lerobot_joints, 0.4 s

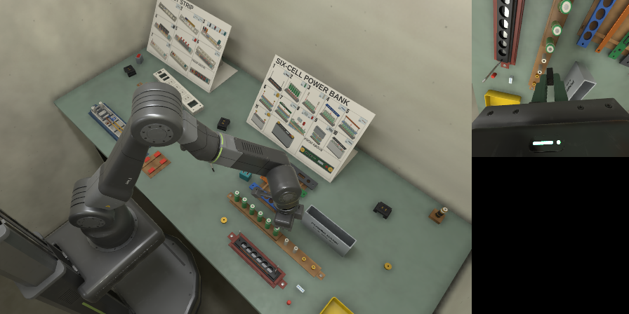R joints 39 41 83 -7 46 -151, 440 -422 955, 8 -18 -98, 90 43 0, 11. Torso joints 471. Base. Camera 36 -580 1944, 39 38 -84, 70 -72 1
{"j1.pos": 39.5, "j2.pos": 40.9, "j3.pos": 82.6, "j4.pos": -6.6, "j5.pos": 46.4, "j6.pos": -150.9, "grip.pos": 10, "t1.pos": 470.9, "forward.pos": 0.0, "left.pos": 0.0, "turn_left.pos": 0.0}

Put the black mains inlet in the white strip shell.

{"j1.pos": 30.8, "j2.pos": 31.4, "j3.pos": 97.0, "j4.pos": -7.0, "j5.pos": 41.8, "j6.pos": -149.0, "grip.pos": 0, "t1.pos": 470.9, "forward.pos": 0.0, "left.pos": -0.2, "turn_left.pos": 0.0}
